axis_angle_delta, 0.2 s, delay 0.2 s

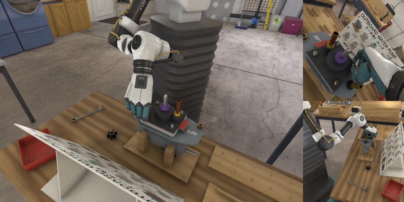R 429 -450 192, 0 0 -100, 83 -55 0, 2, tips 17 34 106, 20 58 107, 7 43 70, -10 40 63, -21 39 57. Base. Camera 797 -609 562, -71 35 -61, 44 90 1

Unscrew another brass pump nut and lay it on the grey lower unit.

position: 0.0 0.0 0.0; rotation: 0.01 0.00 1.00 13.5; gripper: 0.7; thumb: 0.1 -0.5 0.1; index: 0.0 0.4 0.0; middle: 0.0 0.0 0.2; ring: 0.0 0.0 0.2; little: -0.1 0.0 0.1
base: 0.0 0.0 0.0
